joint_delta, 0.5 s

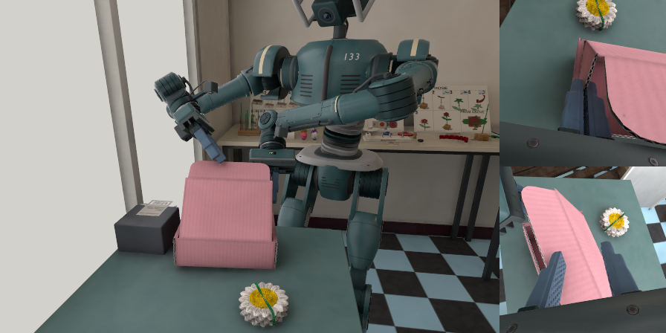R joints 55 46 -43 97 -83 75 -77, 512 -138 229, 15 71 -69, 86 25 44, 40. L joints 84 -2 -107 97 -134 102 128, 457 -27 125, 65 29 -70, 43 -90 2, 2. Torso joints 414. Base. Camera 1087 266 431, -83 -46 -31, -48 88 -2

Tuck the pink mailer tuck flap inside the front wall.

R507482491485504517454500 L500502501501500495499498 B500500500
